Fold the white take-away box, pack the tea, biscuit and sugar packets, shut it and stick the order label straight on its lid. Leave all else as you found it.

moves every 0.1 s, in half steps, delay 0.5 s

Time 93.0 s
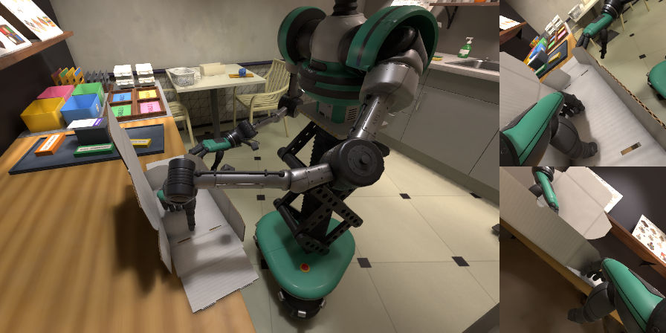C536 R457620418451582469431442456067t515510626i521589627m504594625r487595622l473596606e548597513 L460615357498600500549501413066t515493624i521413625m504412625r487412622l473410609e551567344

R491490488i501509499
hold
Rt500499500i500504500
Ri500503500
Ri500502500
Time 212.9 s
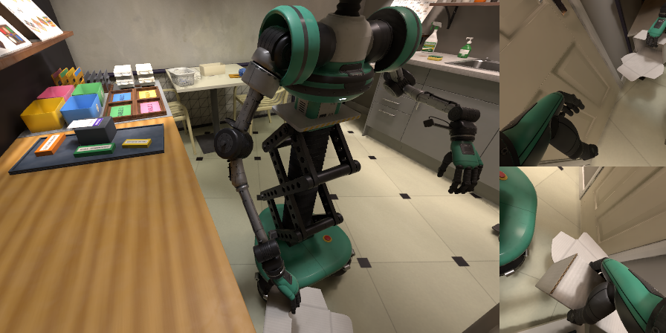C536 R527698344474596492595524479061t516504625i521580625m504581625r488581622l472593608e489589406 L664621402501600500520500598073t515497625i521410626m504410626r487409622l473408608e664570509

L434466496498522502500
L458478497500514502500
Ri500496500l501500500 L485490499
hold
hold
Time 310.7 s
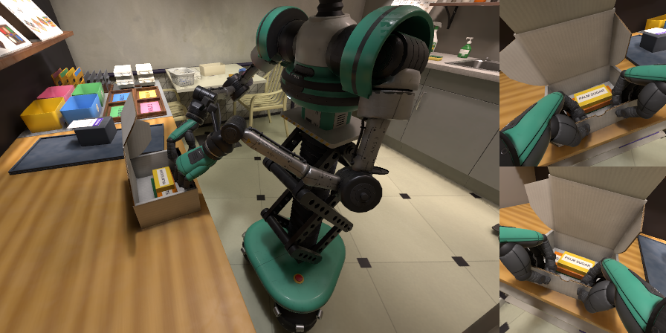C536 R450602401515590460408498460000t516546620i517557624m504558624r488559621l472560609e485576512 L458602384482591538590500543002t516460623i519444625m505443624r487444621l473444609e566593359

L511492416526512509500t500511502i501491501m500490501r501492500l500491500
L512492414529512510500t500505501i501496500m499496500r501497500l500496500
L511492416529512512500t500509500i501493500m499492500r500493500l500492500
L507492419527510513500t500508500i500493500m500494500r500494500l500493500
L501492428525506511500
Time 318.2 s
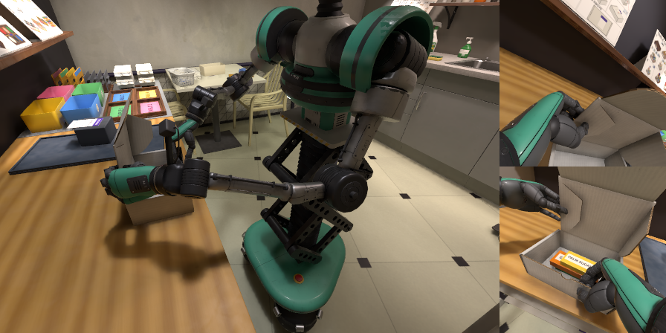C536 R450602401515590460408498461000t516546620i518558625m504557624r487556623l472555609e485576512 L428580360447531579583501556001t515456620i521442624m504439624r488435621l473438609e553588354

L504502501t501497499i500503499m500502499r500501500
Rt503525486i503478490m501493497l499500500 L504502501t500499500i500500499m499500500r500500499
L506502499t500500499i500499499m499499499r500499500l500499500
L505502497t500499499m500501499r500501500
L505502495t500500499m500500499r500501500l500499500
Ri497479490 L505500493t501502500i499497500m500498500r500498499l500496500
L505500493t501513502i500490501m500491500r500494499l500490501
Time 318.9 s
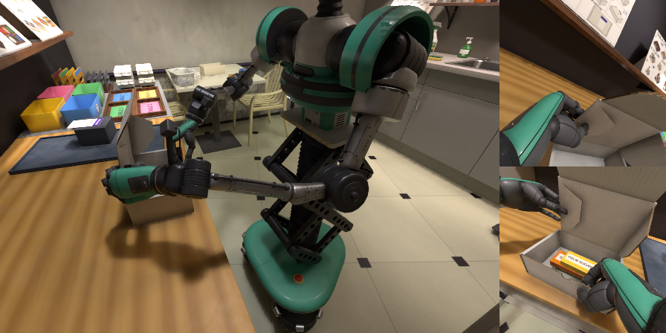C536 R450602401515590460408498460000t516546620i516557625m504557624r487556623l472555609e485576512 L428579360447531579583501555002t515458621i520442625m504439625r487435622l472440608e554588354

L504500491i500492501m501495500r500496499l500494501
Ri501478490l501500500 L503500493500502500500t501519503i501490501m501491500r501492499l500491500
L503500493t501515502i501497500m500498500r501496500l500496500
L501500494500502500500t501518501i501494500m500494500r500494500l500492500
Rt501525486l501498500 L500500492500502500500t501511500i500497500m500499500r500499501l500496500
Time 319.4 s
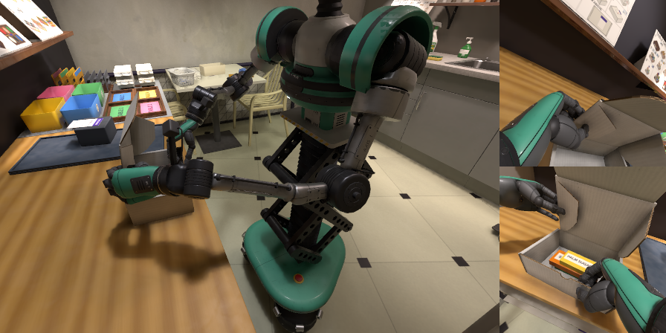C536 R450602401515591460408498461000t518546620i522558625m504557624r487556623l472555609e485576512 L429580360447531579583501555008t514461621i520439624m503436625r487432622l472438608e555589353

L502500491500502500500t501512499i500493500m500495500r500496500l501493500
L502502489500502500500r500498500
Rl500500499 L503502487t501506499i500494500m500495500r500497500l500494500
L504500479500502500500t499500500i500495500m500494500r500496500l500494500
L508500461t499495501i500496500r500497500
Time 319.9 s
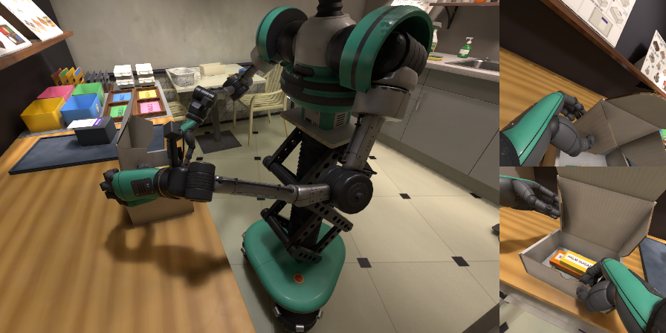C536 R450602401515590460408498461000t517546620i521558625m504557624r487556623l472556609e485576512 L431580358448531580584501554042t515484624i521428625m504426625r488423621l472426609e556588352

R503514497t500519490i499483493m500495498r501497499l500499500 L510500443502502498500i500497500r500497500
R501510496503504497500t500507497i500494498m500498499r500499500 L510504432501502496500l500499500
R499506496502508498500t500499500i500501500m500501500r500501500l500501500 L507506435499504494500t500501500i500497500m500497500r500497500l500499500
R499502494502510498500t500499500m500501500r500501500 L503510454498506490500l500498500
R497494495502510498500t500501500 L500512473497508484500i500498500r500498500l500498500
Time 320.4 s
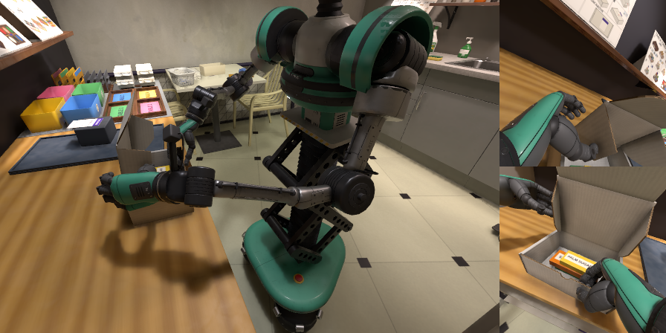C536 R450602401515590460408498461000t517546620i521558625m504557624r487556623l473555609e485576512 L432580355450531581585501553062t516496623i521419625m504419625r488418622l472416609e556588350

R497470497t500501500i500501500m500501500r500501500l500501500 L500516490496510482500t500503500i500496500m500497500r500497500l500497499
R498446498500502502500t500499499i500503500m500503500r500503500l500503500 L499516496496512480500t500502500i500498500r500498500
R500440498501500504500t499488501i500508500m500509501r501508499l500510500 L500516498498512480500t500505500i500495500m500495500r500495500l500496498
R501446496502498508500t499490502i500503500m500503501r500506499l500508500 L498518500498512480500t500502500i500498500m500498500r500498500l501500500
R503454493504496511500t499487503i500506500m500506501r500509499l500509500 L498520500496512480500t500506500i500494500m500495500r500494500l501497499
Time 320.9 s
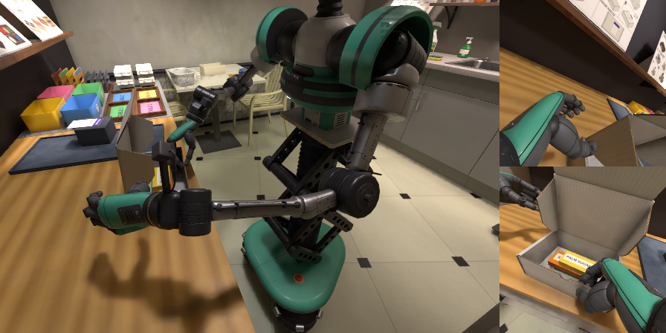C536 R450602401515591460406499465001t517543621i521559625m504558624r487558623l472556609e486577511 L434581341454533582587497550063t515492624i521415625m504414625r488414622l472412609e554583344

R502460491507496513500t499493502i500503500m500503500r500504500 L498518502494514481500t500502500i500498500m500498500r500498500l500500501
R504464489507494515500t499490501i500508500m500509500r500508500l500509500 L499518504494514483500t500506500i500494500m500494500r500494500l500495498
R504466489506494517500t499497500i500501500m500501500r500501500l500502500 L499520506495514485500t500502500i500499500m500498500r500498500l499497499
R504466491506494517500t500493500i500505500m500505500r500505500l500506500 L500520508493514487500t500507500i500494500m500494500r500494500l499493497
R504468491506494517500t500497500i500502500m500501500r500502500l500502500e480486484 L500522510492516491500t500502500i500498500m500498500r500498500l499496498
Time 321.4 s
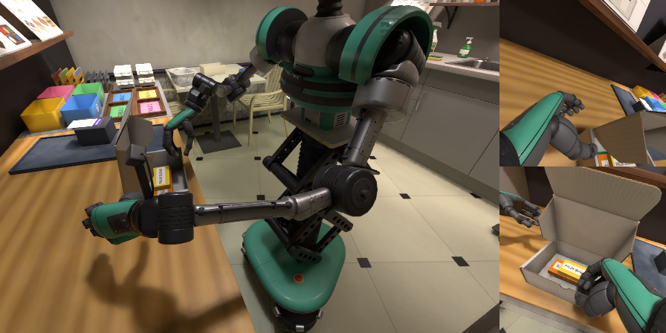C536 R450591400511591461406497467016t516534622i521565625m504565625r487564622l472565609e482576507 L434586339469542585590483541072t515496624i521410625m504410625r488409622l472408608e549577339

R506468491508494517500t500492500i500508500m500508500r500507500l500507500 L503524514491518496500t500506500i500496501m500493501r500494500l500494497
R504468489508494519500t500498500i500502500m500502500r500502500l500502500 L504524518490520500500t500502500i500498500m500497500r500498500l500497499
R504468489508494519500t500493500i500506500m500506500r500506500l500506500 L503524522489522504500t500505499i500494499m500494500r500494500l500495497
R506468489506494517500t500497500i500502500m500502500r500502500l500502500 L500526527488526511500i500497499m500497499r500497500l500498499
R504468491506494517500t500492500i500507500m500507500r500507500l500507500 L496528531487530517500t500504499i500496499m500496500r500495500l500496498
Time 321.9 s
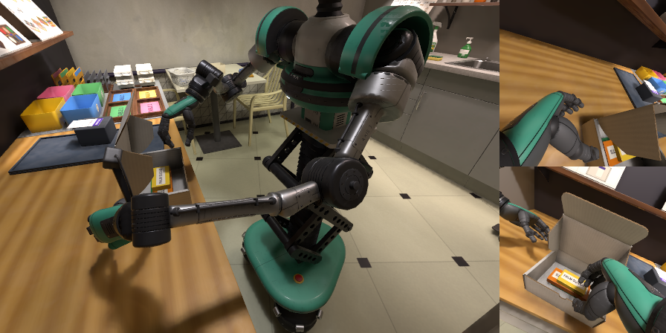C536 R450581398500594466409486462031t515524624i521570625m504570625r487571622l472573609e478574502 L434591340487550586591471531084t515503624i521404625m504404625r488403622l472404607e541571337

R504468491506494517500t500498500i500502500m500502500r500502500l500502500 L493528536487534523500
R504468489508494519500t500494500i500506500m500506500r500506500l500506500 L486528542486540530500
R504468489508494519500t500498500i500502500m500502500r500502500l500501500 L483526546487542534500
R504470491506494517500t500493500i500507500m500507500r500507500l501503500 L488516531491528524500
R506470491506494517500t500498500i500502500m500502500r500502500l500501500 L496506511
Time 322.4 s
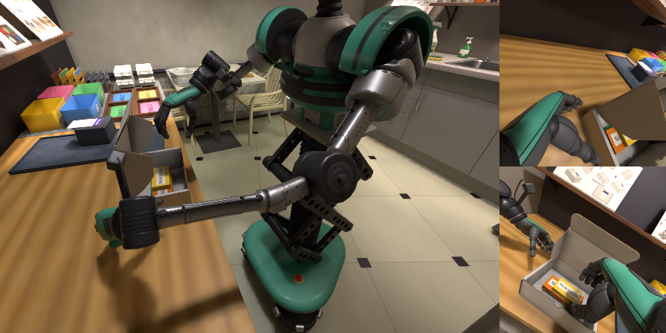C536 R451573395486595472414474456047t515516624i521578625m504578625r487579622l472581609e473571497 L435598345502558582596475515096t515510624i521396625m504396625r487396622l472399604e537569339

R506468489506494517500t500494500i500506500m500506500r500506500l500507499
R503466487508494517500t500498500i500502500m500502500r500502499l500503500
R499468486508494517500t500493500i500507500m500507500r501507499l500506498
R497466484506494517500t500498500i500502500m500502500r501502500l500501500
R492466483505496515500t500493500i500506500m500506500r500506500l499506498
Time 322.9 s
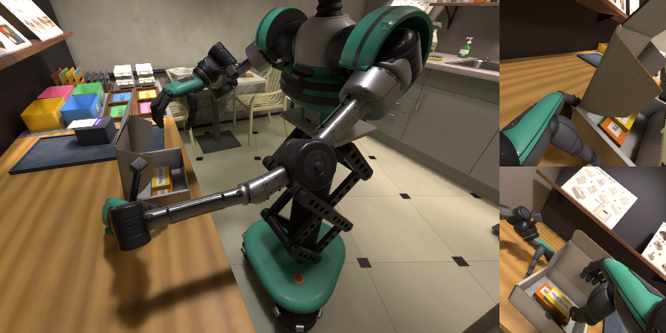C536 R451565393472593477422464450060t515509624i521584625m504584625r487585622l473586609e469568492 L433605355512568573599499485096t515512623i521394624m504394625r487393622l472396602e528565345

R489466478505498513500t500497500i500502500m500502500r500502500l499503499
R482462471502498512500t500494500i500506500m500506500r500506500l500505498e486474470
R472458465500500510500r500504500e485470466
R455454452499504506500
R438452442497506503500
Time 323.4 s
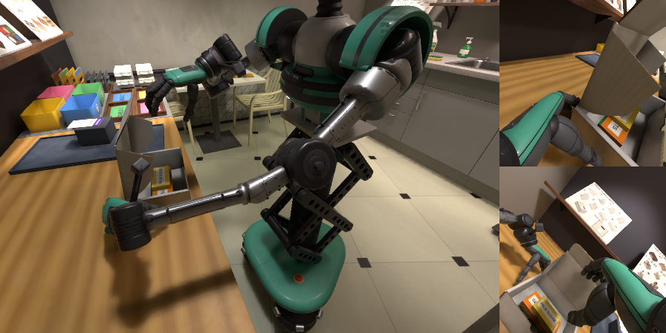C536 R451556390458589481431455443075t515502624i521592625m504592625r488593621l473592608e466564486 L433605355511568572599500485096t515512623i521394624m504394625r487393622l472396602e528565345

R429450433494508499500
R423460435494508499500
R419490446
R420522462e499490488
R447524483
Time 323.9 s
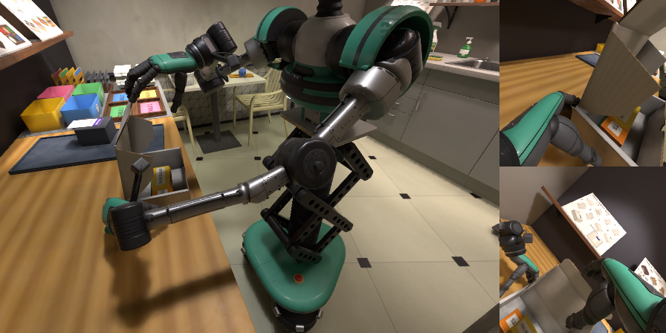C536 R444546381450585483435451442088t514495624i521598625m504598625r488598622l472598606e462557476 L433605355511568572599500485096t515512623i521394624m504394625r487393622l472396602e528565345

R479510496
hold
hold
hold
hold
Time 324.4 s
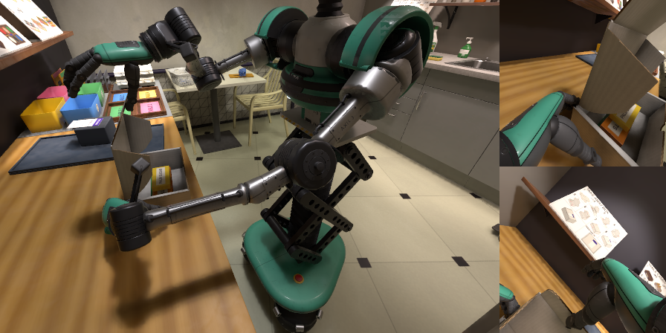C536 R424540366450585483432450447088t515495624i521598625m504598625r488599622l473598605e461551464 L433605354511568572599500485096t515512623i521394624m504394625r487393622l472396602e528565345

hold
hold
hold
R507470503
R507444503
R485444495
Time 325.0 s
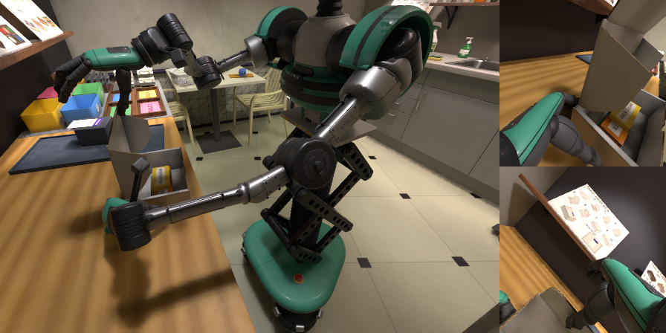C536 R421542366450585483432449447088t515495624i521598625m504598625r488599622l473598605e461551464 L433605355511568572599500485096t515512623i521394624m504394625r487393622l472396602e528565345

R463466488
R467484489
hold
hold
hold
hold
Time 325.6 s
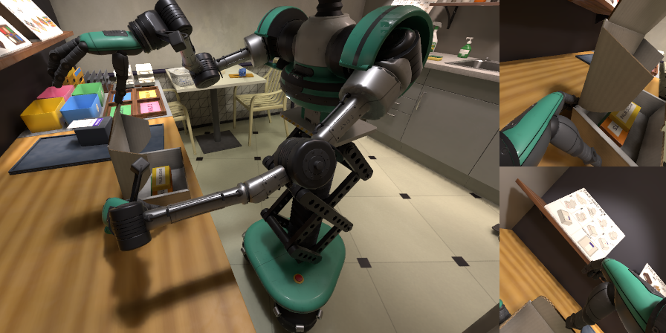C536 R421534366450585483432449447088t515495624i521598626m504598625r488599622l473598605e461547462 L433605355511568572599500485096t515512623i521394624m504394625r487393622l472396602e528565345

hold
R498532498500502500500 L504498507
R500560500 L505496515498502500500
R518558506 L505496513
R535534513500500498500
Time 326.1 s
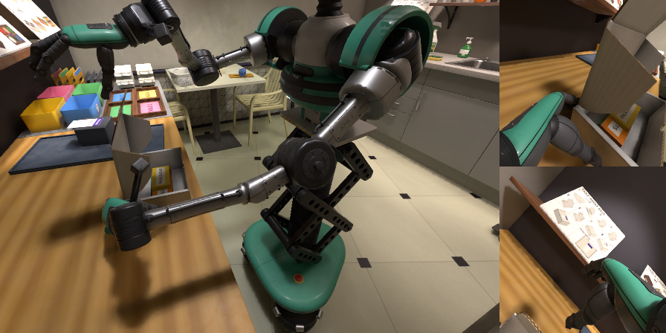C536 R416532364450585483432449447088t515495624i521598626m504598625r488599622l473598605e460545460 L433605355511568572599500485096t515512623i521394624m504394625r487393622l472396602e528565345

R548522516e502516518
R553522517
R553522517t501500500
R551526518
R551528518
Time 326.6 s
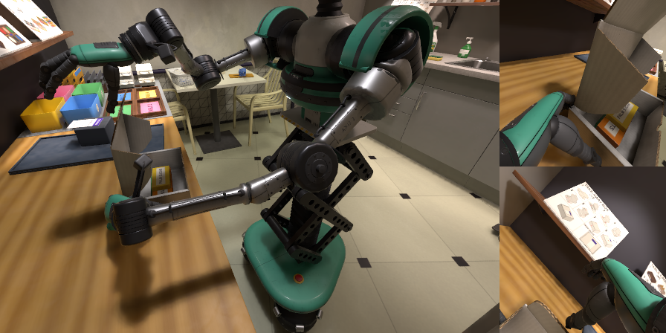C536 R417540364449585483432449448088t515495624i521598626m504598625r488599622l473598605e462550463 L434605357512569572599500484096t515512623i521394624m504394625r487393622l472396602e530567345

R550530516502500498500
R546534515t501498500
R542540514501500496500t501497500
R539542512503502495500e508518510
R535542511503502495500t502497499e506516511
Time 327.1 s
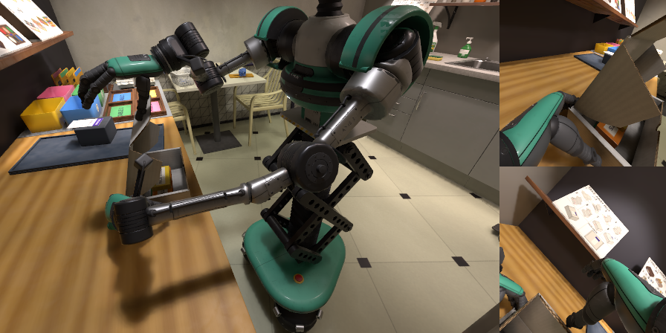C536 R430547369450585483432449448086t514497625i521598626m504598625r488599622l473598605e463556467 L434605357512569572599500484096t515512623i521394624m504394625r487393622l472396602e530567345

R529540510503500495500
R520538508503500493500t502497499
R515536505502500491500
R513534503502500491500
R511534502502500491500
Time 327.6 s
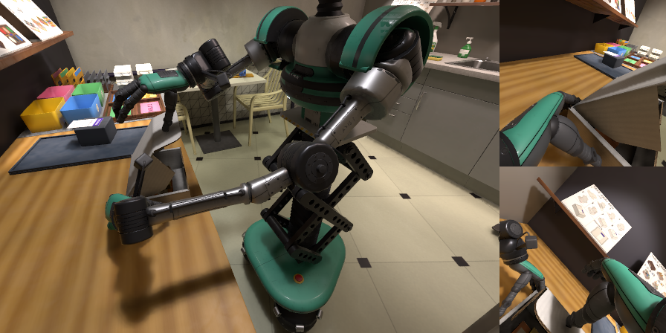C536 R442556373452586484430451447087t514496625i521598626m504598625r488599622l473598605e465562470 L434605357512569572599500484096t515512623i521394624m504394625r487393622l472396602e530567345

R504534501504500489500
R500534502503500487500t501500500
R500532500504500489500
R498520500503500493500t501502501
Rt500503501
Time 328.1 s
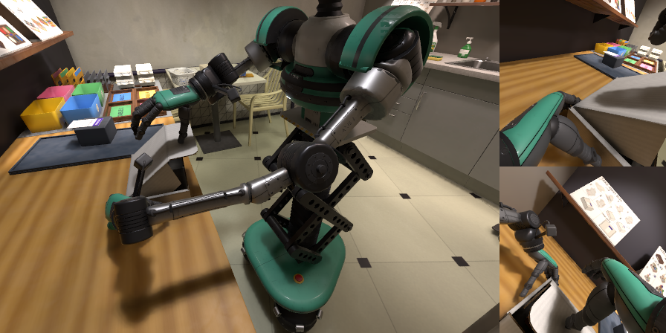C536 R448566375458589486427457446089t515494624i521598626m504598625r488599622l473598605e468566472 L434605357512569572599500484096t515512623i521394624m504394625r487393622l472396602e530567345

Rt500504501
Rt499505501
R502504500
R513516503497500507500
R524528507496500511500t500503500
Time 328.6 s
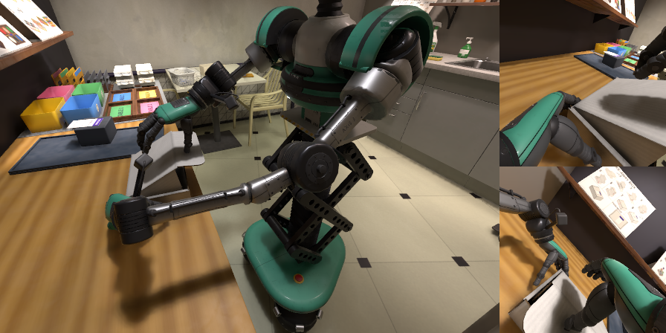C536 R449574375466593489424466445091t516492624i521598626m504598625r488599622l473598605e469568473 L434605357512569572599500484096t515512623i521394624m504394625r487393622l472396602e530567345

R528536508495500515500t500502500e509514523
R528540508495500515500
R522544508495500513500
R516546507497500513500t500499500
R511546504497500513500t501498500
R506546501495498513500
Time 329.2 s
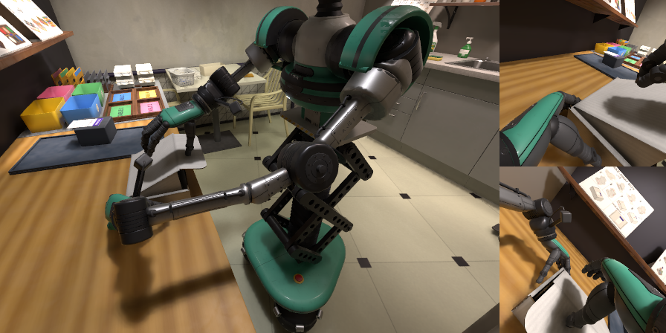C536 R451577376463592487425462446086t515497625i521598626m504598625r488599622l473598605e471570475 L434605357512569572599500484096t515512623i521394624m504394625r487393622l472396602e530567345

R498538500496498511500t501498500
R494528499498500509500t501498500
R487510497
R485500495t499500500r500499500
R483490496500500498500t500505501i499498500m500498500
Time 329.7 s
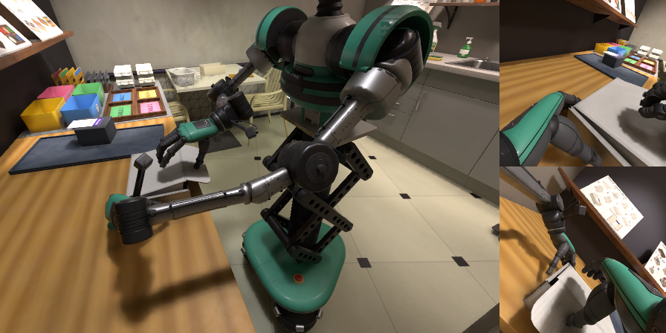C536 R456588377452586484430451447086t515498625i521598626m504598625r488599622l473598605e474574480 L434605357512569572599500484096t515512623i521394624m504394625r487393622l472396602e530567345

R487486495501500494500t499512502i499495501m500497500r500498500l500499501
R489482496503500493500t500520502i500492501m500495500e487488495
R491480498503500493500t500522501i500491501m500495500
R494488499
Rt500486498i500506499m500503500
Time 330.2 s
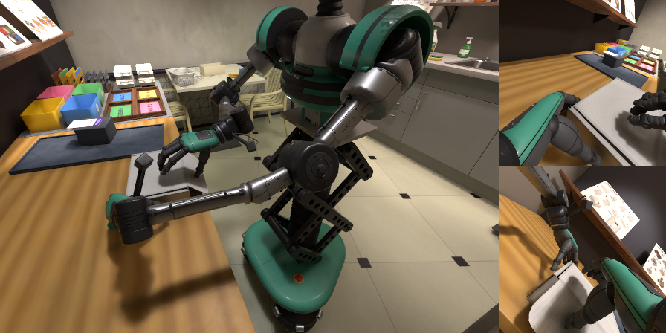C536 R454593377447583482434446448089t516494624i521598626m504598625r488599622l473598605e475576481 L434605357512569572599500484096t515512623i521394624m504394625r487393622l472396602e530567345

Rt500478497
Rt500477497
R502500502t500484497i500504500m500503500r500502500l500501499
R509500502499500504500t500490498i500503500m500503500l500502499 Li500501501
R517500503496500509500t500493498i500503500m500504500r500503500l500503499
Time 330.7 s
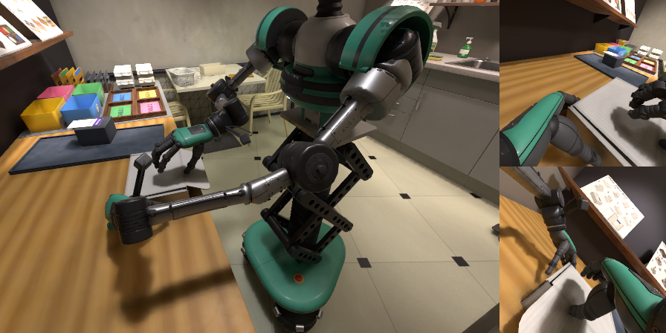C536 R452590376451586484431451447061t515514626i521588627m504592625r488597622l473597606e473574480 L434605357512569572599500484096t515512623i521394624m504394625r487393622l472396602e530567345

R521500502496500511500i500503500m500503500r500503500l499503499
R521502502496500511500i500504499m500504500r500504500l500502499
R519508502495500513500r500504500l500502499
R519516504495500515500t500501500
R513522503495500513500i500502500m500502500r500502500l500502499
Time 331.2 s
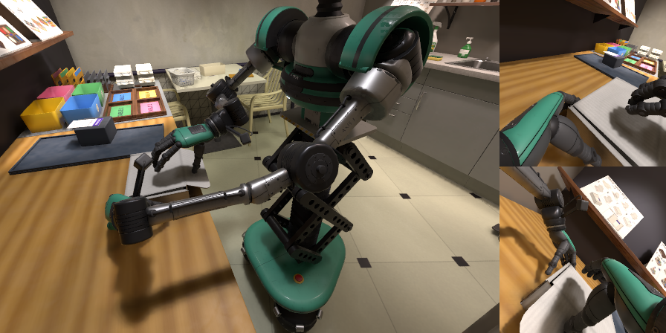C536 R452590376450585483431450447096t515487623i521598626m504598625r488598622l473598605e473574480 L434605357512569572599500484096t515512623i521394624m504394625r487393622l472396602e530567345

R507522503496500511500t500502501
R502516502497500507500t503502501
Rt502503501
Rt502503501
Rt502503501
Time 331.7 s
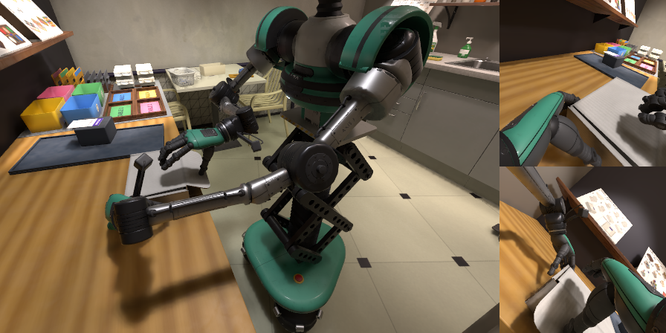C536 R457591377441578480438440450096t515485622i521603625m504603625r488604622l472602604e476576481 L434605357512569572599500484096t515512623i521394624m504394625r487393622l472396602e530567345

R500502498t502504501 Li500502500
R495504497 Li500503501
R493508495t502504501 Li500504501
R489508494 Li500505502
R489506494 Li500506502
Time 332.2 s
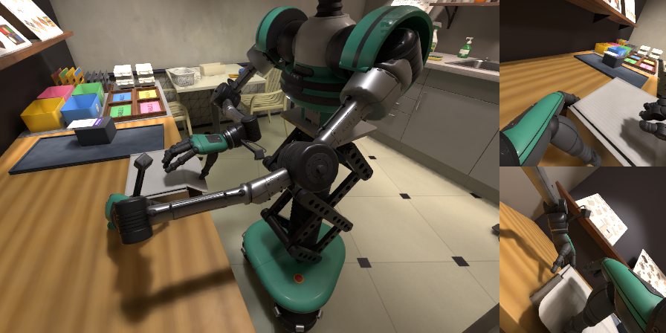C536 R458594377437575479441436451096t515488623i521604625m504604625r487605622l472603603e477578481 L434605357512569572599500484096t515512623i521394624m504394625r487393622l472396602e530567345

R487502495 Li501507502
R484500493t503505501e493492495 Li501507502
R484498493 Li501507502
R485496495t502506501 Li501508502
R485492495 Li501509502
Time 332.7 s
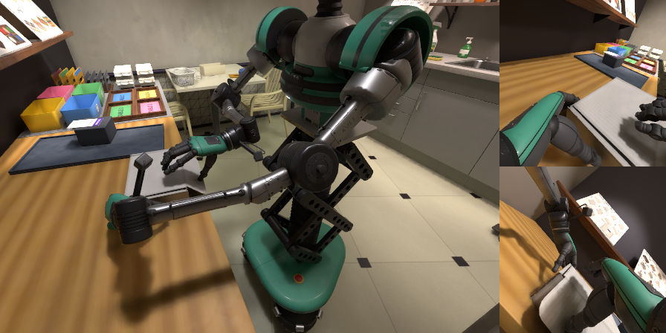C536 R457595376437575479441436451096t514490623i521604625m504604625r487605622l472603603e477578481 L434605357512569572599500484096t515512623i521395624m504394625r487393622l472396602e530567345

R485490495500500500500t500505501 Li501510502
R485488495t499505501
R485486495500502500500t498505501 Li501512503
R485486497500502500500t497506501 Li501513504
R487486497500500500500t496506501
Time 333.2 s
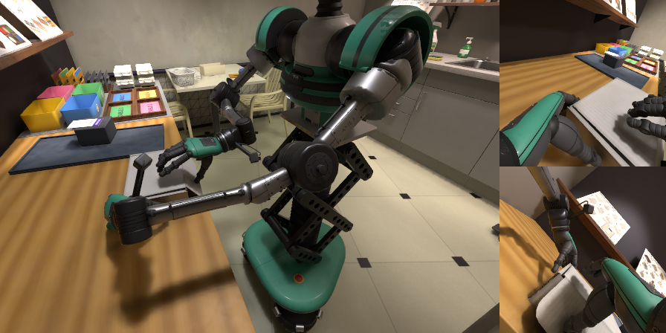C536 R454596375438575479440437451096t517489623i521604625m504604625r487605622l472603603e476577481 L433605357511569572599500485096t515512623i521396625m504394625r487393622l472396602e530567345

R489490498t496506501 Li502512503
Rt496506501
R492496500498500502500t496507501 Li502508502
Rt496507501 Li502506501
R494498499 Li502504501
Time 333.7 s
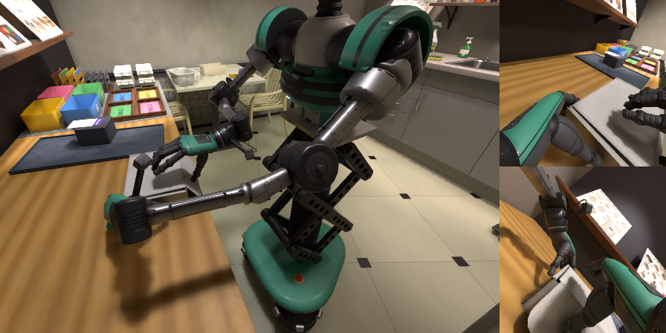C536 R451593374439577480439439450096t518488623i521604625m504604625r487605622l472603603e475576480 L433605356511569572599500485096t515512623i520396625m504394625r487393622l472396602e530567345

R505498503497498505500t497507501 Li502502500
R516498509497496507500t497507501l500499500 Li503501500
R522496510497496507500 Li502500500
R522494510497496507500t498507502i500497501m500497500r500497500l500498501 Li502498499
R521486510t500506502l500497502 Li502497499
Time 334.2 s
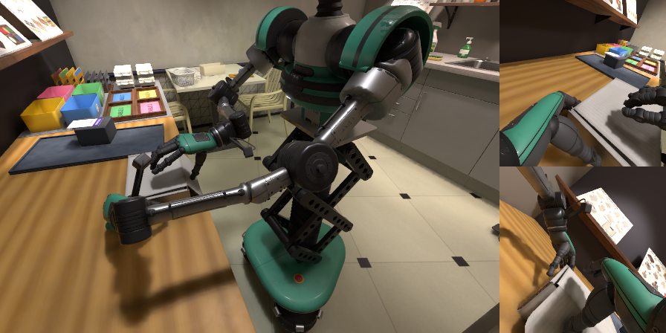C536 R451592374440578480438440450096t515487622i521604625m504604625r487605622l472603603e474575480 L433604356511569572599500485096t515512623i520401626m504394625r487393622l472396602e530567345

R521478510t502505502i500497500l500499501e494494501 Li501495498
R518472508t503501501i500497500m500496500r500497500 Li501494498
R518470508t503502500i500496500m500495500r500495500l500497501 Li500493498
R518472508i500496500m500495500r500495500 Li500493498
R516474509500502500500t501505501i500497501m500499500r500495500l500495502 Li499495498
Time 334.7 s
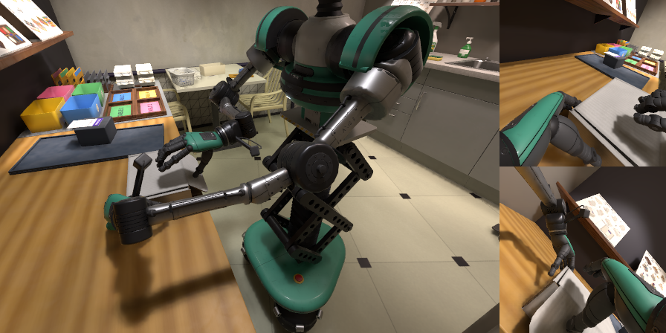C536 R455592376438575477442437449096t512493623i521603625m504604625r487604622l472602603e475576482 L433604356511569572599500485096t515512623i522401626m504394625r487393622l472396602e530567345

R512476508t501518501i500490501m500496500r500496500l500497502
R511476506498502500500t501523500i500488501m500494500r500496500l500496502 Li499499500
R509478506t502529497i500485500m500492500
R509480504498502498500t502523495i500487499m500491499r500495500l500496502
R507480505t499485499i500503499m500495500r500494500l500495502
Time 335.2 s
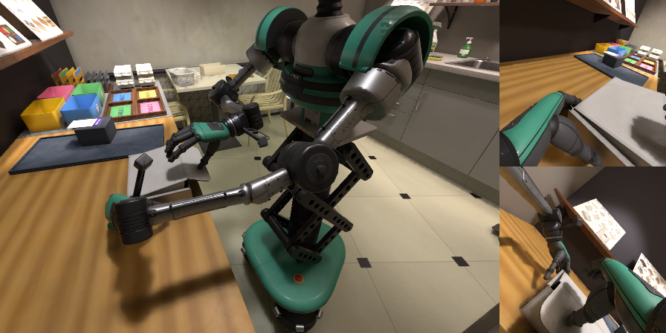C536 R460585378438575477442436449083t514499625i521597626m504597625r488597622l473598605e475575482 L434605357512569572599500484096t515512623i522396625m504394625r487393622l472396602e530567345

R507480505498502500500t498483501i500501499m500492500r500489500l500490502
R508480507498502500500t499479501i500506499m500499500r500496500l500497500
R508480507t500492500i500500499m500498500r500497500l500498499
R505482505498504498500t500498500r500499500l500500499e496494493
R505480505t500503500i500497500m500497500r500497500l500497500e496494491
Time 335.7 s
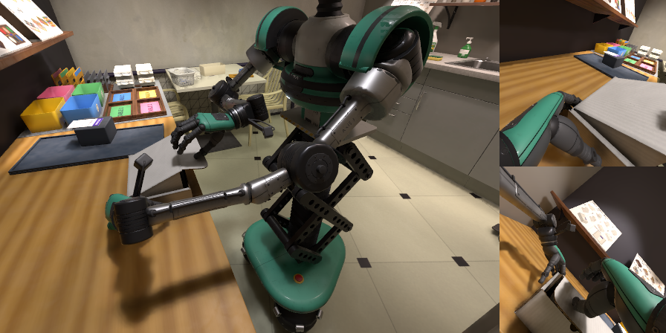C536 R463579380437574477441435451038t517530624i521579626m504588625r488591622l473593608e475575481 L434605357512569572599500484096t515512623i521394624m504394625r487393622l472396602e530567345

R507480505t500504500m500499500r500497500l500496500
R507480505500502500500t501514499i500493500m500497500r500495500l500494500
R505480503498502500500t500504500i500496500m500496500
R505480503498502500500t500504500i500495500m500495500r500495500l500495500
R503480505i500497500m500495500r500496500
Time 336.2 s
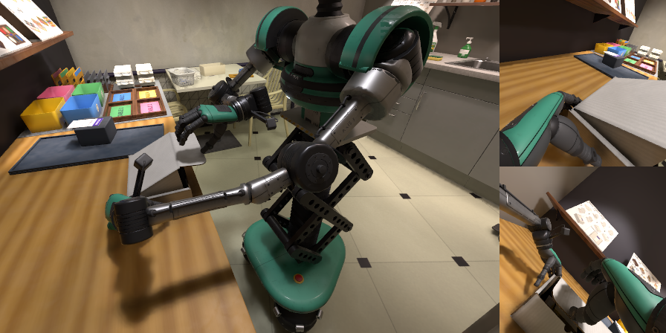C536 R465574381437574477440435453057t515510624i521582625m504583625r488583622l473585609e474575480 L434605357512569572599500484096t515512623i521394624m504394625r487393622l472396602e530567345

R501480506498502500500t499503500i500495500m500495500r500495500l500495500
R501480504t500504500m500495500r500496500
R502480502i500498500m500499500r500495500l500496500
R502480502500502500500t501516497i500493499m500496499r500496500l500497500
R501480504t500503500i500496500m500496500r500496500l499495500
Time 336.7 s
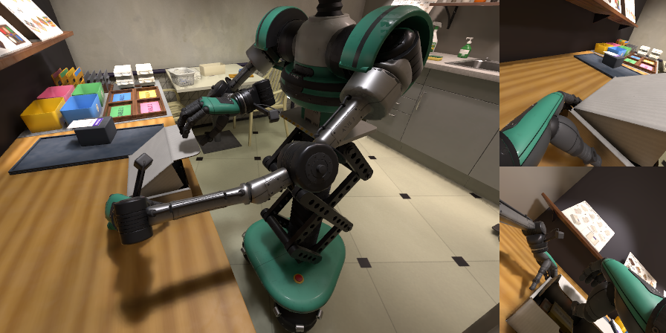C536 R466569382437574477439434455043t516519624i521576625m504578625r488577622l473578609e474575478 L434605357512569572599500484096t515512623i521394624m504394625r487393622l472396602e530567345

R501480504498502500500t500502500i500496500r500496500
R501480504t499500501i500497501m500496501r500495500l500495500e492492493
R500480502i500496500m500496500r500496500
R500480502498500500500t500503500i500496500m500495500r500495500l500495500
R500482502498502498500t500503500i500495500m500495500
